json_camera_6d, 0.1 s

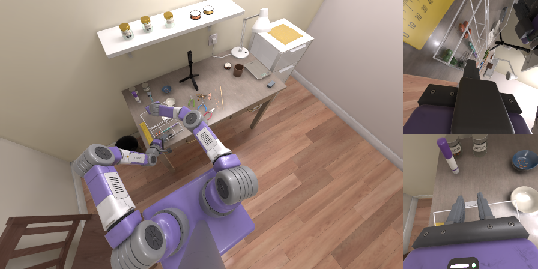R -357 -199 1065, -44 -25 86, 81 -52 26, 31. L -244 13 996, 22 -56 80, 11 -80 -59, 0. Camera 941, 0 -45 -89
{"right": {"position": [-0.357, -0.199, 1.065], "rotation": [-0.387, -0.815, -0.431, 0.811, -0.524, 0.262], "gripper": 0.031}, "left": {"position": [-0.244, 0.013, 0.996], "rotation": [-0.970, -0.219, 0.108, 0.114, -0.798, -0.592], "gripper": 0.000}}

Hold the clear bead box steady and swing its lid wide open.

{"right": {"position": [-0.358, -0.194, 1.079], "rotation": [-0.381, -0.810, -0.446, 0.811, -0.524, 0.260], "gripper": 0.029}, "left": {"position": [-0.244, 0.013, 0.996], "rotation": [-0.970, -0.218, 0.107, 0.114, -0.798, -0.592], "gripper": 0.000}}
